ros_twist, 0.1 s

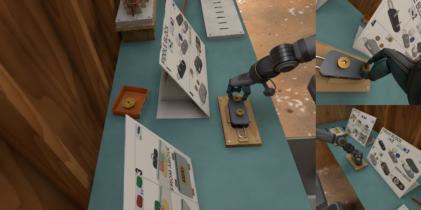R 493 50 63, -2 2 -100, 89 -45 -3, 12, tips 14 22 104, 13 56 105, 6 38 53. Base. Camera 677 622 724, 10 -65 -76, -99 -2 -12

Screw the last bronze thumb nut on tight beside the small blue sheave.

twist: {linear: {x: -0.005, y: 0.004, z: 0.000}, angular: {x: -0.02, y: 0.03, z: -2.21}}
gripper: {position: 0.000}
thumb: {thumb_x: 0.000, thumb_y: 0.000, thumb_z: 0.000}
index: {index_x: 0.000, index_y: 0.000, index_z: 0.000}
middle: {middle_x: 0.000, middle_y: 0.000, middle_z: 0.000}
cmd_vel: {linear: {x: 0.000, y: 0.000}, angular: {z: 0.00}}
